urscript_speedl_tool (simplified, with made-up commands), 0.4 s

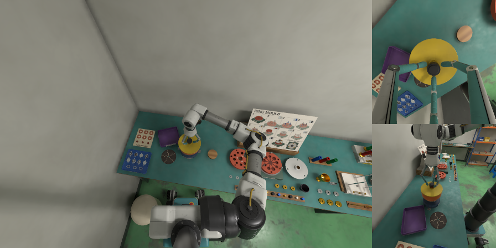R 23 1030 435, 0 100 -1, 21 -1 -98, 45, tips 0 -29 200, 25 15 199, -25 14 200. Base. Camera 1227, 0 88 48, 100 0 0

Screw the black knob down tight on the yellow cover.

speedl(in_tool([0.000, 0.000, 0.000, -0.01, 0.01, -2.05]), a=5)
rq_move(190)
set_thumb([0.000, 0.000, 0.000])
set_index([0.000, 0.000, 0.000])
set_middle([0.000, 0.000, 0.000])
set_base([0.000, 0.000, 0.000])
